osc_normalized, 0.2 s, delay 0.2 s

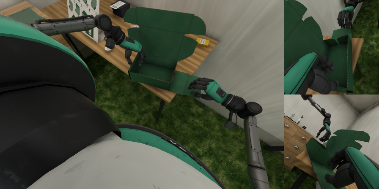R 441 5 824, 8 73 -67, 7 67 74, 21, tips 15 29 124, 21 65 126, 4 65 126, -12 66 121, -28 68 109. L 384 308 891, -11 -5 -99, -71 70 4, 27, tips 15 -26 125, 21 -68 125, 4 -68 125, -13 -69 122, -28 -70 109. Base. Head 35 59. Camera 93 39 1309, 34 30 -89, 57 -82 -5

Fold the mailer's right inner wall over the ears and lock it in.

[-0.007, -0.254, -0.072, 0.094, -0.010, -0.015, 0.57, 0.000, 0.000, 0.000, 0.000, 0.000, 0.000, 0.000, 0.000, 0.000, 0.000, 0.000, 0.000, 0.000, 0.000, 0.000, -0.019, -0.082, -0.006, -0.046, 0.036, 0.209, 0.43, 0.000, 0.000, 0.000, 0.000, 0.000, 0.000, 0.000, 0.000, 0.000, 0.000, 0.000, 0.000, 0.000, 0.000, 0.000, 0.000, 0.000, 0.000, 0.000, 0.000]
